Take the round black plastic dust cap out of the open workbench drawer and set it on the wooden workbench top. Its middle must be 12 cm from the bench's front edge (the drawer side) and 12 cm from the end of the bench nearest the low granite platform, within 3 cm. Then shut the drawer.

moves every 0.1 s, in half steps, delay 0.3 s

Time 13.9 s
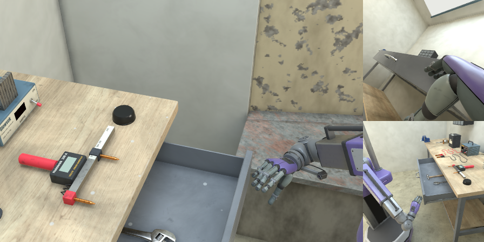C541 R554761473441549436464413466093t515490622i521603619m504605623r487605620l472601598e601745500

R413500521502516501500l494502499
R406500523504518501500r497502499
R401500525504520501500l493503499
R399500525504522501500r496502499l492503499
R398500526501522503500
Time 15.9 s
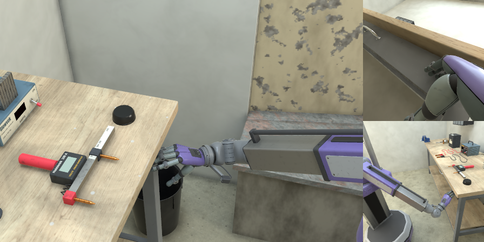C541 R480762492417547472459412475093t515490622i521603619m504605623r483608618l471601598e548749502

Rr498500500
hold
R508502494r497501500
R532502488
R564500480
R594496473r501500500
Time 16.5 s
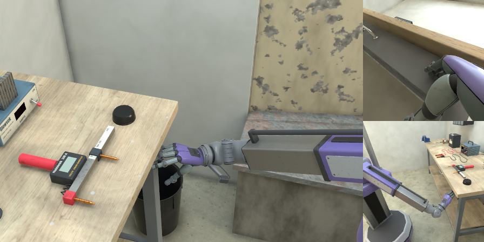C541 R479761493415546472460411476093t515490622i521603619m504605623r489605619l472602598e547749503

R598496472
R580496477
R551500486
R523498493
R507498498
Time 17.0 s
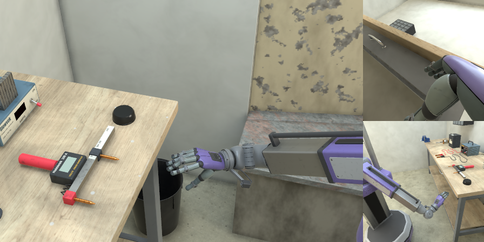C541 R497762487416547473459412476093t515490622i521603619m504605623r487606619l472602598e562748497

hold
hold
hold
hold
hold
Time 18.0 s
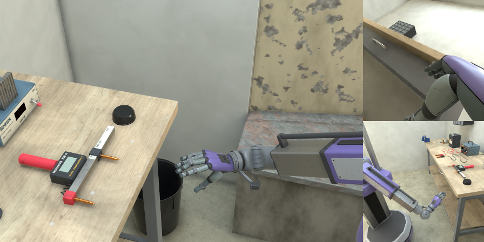C541 R501762486416547472458412476093t515490622i521603619m504605623r487606619l472602598e567747495

done
